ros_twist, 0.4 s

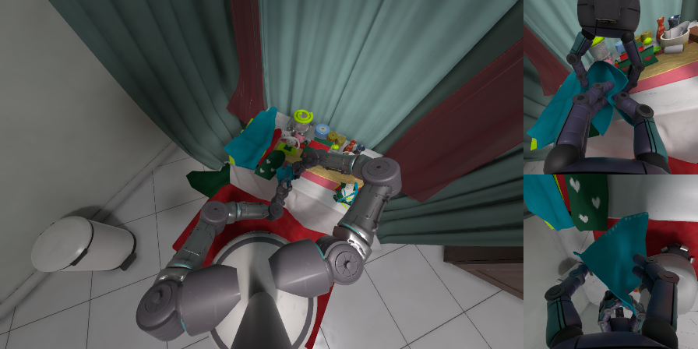R 376 -227 139, 22 43 -87, -62 -63 -47, 46, tips 0 -29 96, 8 28 97, -8 28 97. L 342 -211 147, 76 -62 -19, -62 -62 -47, 0, tips 0 4 96, 8 -2 97, -8 -2 97. Camera 43 -16 824, 46 -12 -88, -25 -97 0

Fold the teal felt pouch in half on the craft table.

right_twist: {linear: {x: 0.004, y: -0.010, z: 0.011}, angular: {x: 0.00, y: 0.00, z: 0.00}}
right_gripper: {position: 0.038}
right_thumb: {thumb_x: 0.000, thumb_y: 0.013, thumb_z: 0.000}
right_index: {index_x: 0.000, index_y: -0.012, index_z: -0.001}
right_middle: {middle_x: 0.000, middle_y: -0.012, middle_z: 0.000}
left_twist: {linear: {x: 0.000, y: 0.000, z: 0.000}, angular: {x: 0.00, y: 0.00, z: 0.00}}
left_gripper: {position: 0.000}
left_thumb: {thumb_x: 0.000, thumb_y: 0.000, thumb_z: 0.000}
left_index: {index_x: 0.000, index_y: 0.000, index_z: 0.000}
left_middle: {middle_x: 0.000, middle_y: 0.000, middle_z: 0.000}
